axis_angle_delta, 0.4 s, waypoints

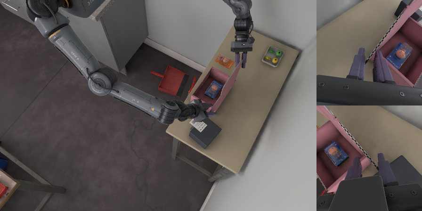R 721 -65 929, 45 63 -64, 82 -58 0, 35. L 720 229 930, 46 -61 -64, -80 -60 -1, 20. Base. Camera 788 -528 2040, -24 28 -93, 82 58 -4

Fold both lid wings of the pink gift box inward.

right position: -1.9 0.7 0.0; rotation: 0.57 -0.57 0.59 0.1; gripper: 1.6
left position: -1.8 -0.9 0.0; rotation: 0.03 0.68 -0.74 0.2; gripper: 1.4
base: 0.0 0.0 0.0
